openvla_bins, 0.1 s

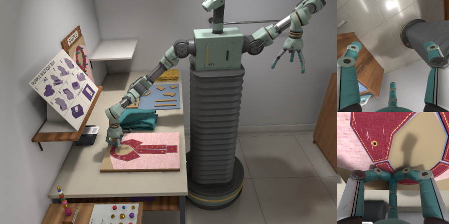R -318 205 1632, -4 84 55, -51 46 -73, 8, tips 0 -14 130, 11 5 130, -8 5 130. L 629 -243 1393, 5 83 55, -100 5 2, 142, tips 0 82 147, 71 -41 147, -71 -41 147. Base. Camera 1073, -5 -84 -55

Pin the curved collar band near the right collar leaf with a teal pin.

127 127 127 128 128 128 0 128 123 131 134 131 132 122 131 132 127 128 128 128 128 128 255 128 128 128 128 128 128 128 128 128 128 128 128
